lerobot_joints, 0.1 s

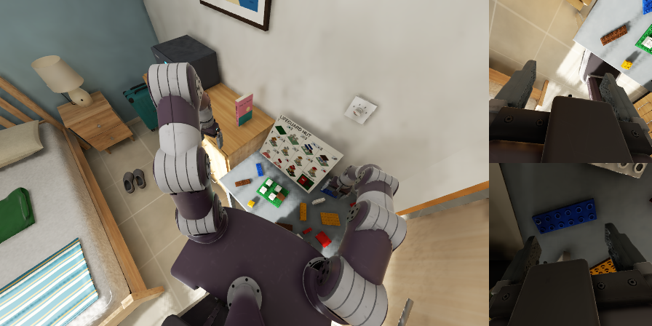R joints 10 81 14 50 0 36 1, 546 -270 47, -2 0 -100, -18 -98 0, 94. L joints 32 17 28 94 0 40 -32, 390 394 325, 0 0 -100, 0 -100 0, 94. Torso joints 814. Base. Camera 6 31 936, 48 23 -85, 43 -90 0
{"right_j1.pos": 9.5, "right_j2.pos": 80.7, "right_j3.pos": 14.2, "right_j4.pos": 50.3, "right_j5.pos": 0.2, "right_j6.pos": 35.7, "right_j7.pos": 0.6, "right_grip.pos": 100, "left_j1.pos": 32.0, "left_j2.pos": 17.5, "left_j3.pos": 28.3, "left_j4.pos": 94.1, "left_j5.pos": 0.1, "left_j6.pos": 40.1, "left_j7.pos": -32.1, "left_grip.pos": 100, "t1.pos": 813.8, "forward.pos": 0.0, "left.pos": 0.0, "turn_left.pos": 0.0}

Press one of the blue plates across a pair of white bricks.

{"right_j1.pos": 9.1, "right_j2.pos": 86.6, "right_j3.pos": 10.3, "right_j4.pos": 43.8, "right_j5.pos": -0.2, "right_j6.pos": 39.7, "right_j7.pos": -4.1, "right_grip.pos": 100, "left_j1.pos": 32.1, "left_j2.pos": 17.5, "left_j3.pos": 28.3, "left_j4.pos": 94.1, "left_j5.pos": 0.1, "left_j6.pos": 40.1, "left_j7.pos": -32.2, "left_grip.pos": 100, "t1.pos": 813.9, "forward.pos": 0.0, "left.pos": 0.0, "turn_left.pos": 0.0}
